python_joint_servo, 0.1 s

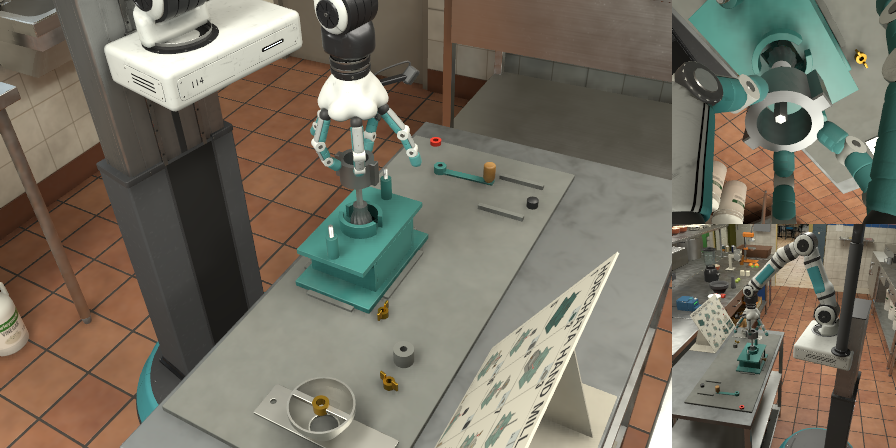R joints 0 16 121 0 42 78, 498 4 242, 0 0 -100, 21 -98 0, 52, tips 0 -32 147, 90 -29 145, 20 28 146, -21 29 147, -100 -32 140. Torso joints 853. Base. Camera 1179 -685 883, -57 53 -63, 72 69 -8
arm.servo_j([-0.006, 0.287, 2.120, 0.004, 0.734, 1.367])
arm.gripper.move(0.052)
arm.move_thumb(0.000, -0.032, 0.147)
arm.move_index(0.090, -0.029, 0.145)
arm.move_middle(0.020, 0.028, 0.146)
arm.move_ring(-0.021, 0.029, 0.147)
arm.move_little(-0.100, -0.032, 0.140)
torso.move(0.853)
base.move(0.000, 0.000, 0.000)

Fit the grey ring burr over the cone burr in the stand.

arm.servo_j([-0.009, 0.361, 2.132, 0.000, 0.645, 1.375])
arm.gripper.move(0.037)
arm.move_thumb(0.000, -0.008, 0.135)
arm.move_middle(0.008, 0.011, 0.138)
arm.move_ring(-0.009, 0.010, 0.137)
